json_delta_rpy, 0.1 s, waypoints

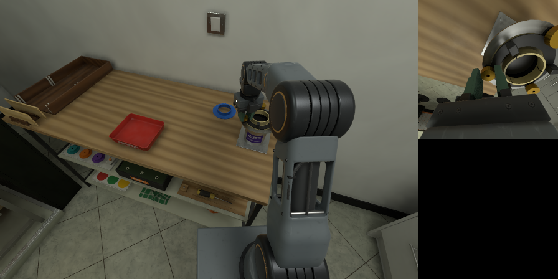R 558 1 158, 2 -1 -100, 26 -97 1, 26. Base. Head -2 50. Camera 17 164 661, 64 -2 -77, -4 -100 0

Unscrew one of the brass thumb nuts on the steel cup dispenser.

{"arm": {"position": {"x": 0.2, "y": 0.7, "z": -0.3}, "rotation": {"roll": -0.7, "pitch": 0.4, "yaw": 36.8}, "grip": 0.18}, "base": {"forward": 0.6, "left": 0.0, "turn_left": 0.0}, "head": {"pan": 0.2, "tilt": 0.0}}
